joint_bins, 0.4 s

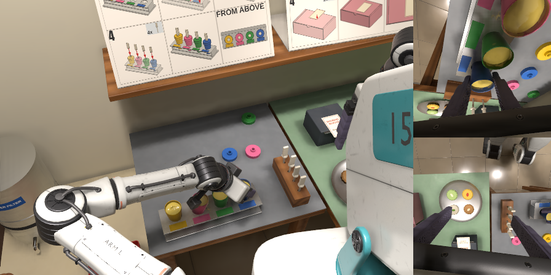R joints 122 40 -96 99 -63 101 -119, 422 -177 285, 0 0 -100, 0 100 0, 128. L joints 103 54 -114 125 73 -44 29, 453 109 84, 35 -42 -84, 76 65 0, 45. Torso joints 321. Base. Camera -87 225 932, 66 -2 -75, -9 -99 -5

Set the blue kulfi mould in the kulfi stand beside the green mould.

128 128 128 128 128 128 128 255 125 128 127 127 124 129 129 115 128 128 128 128
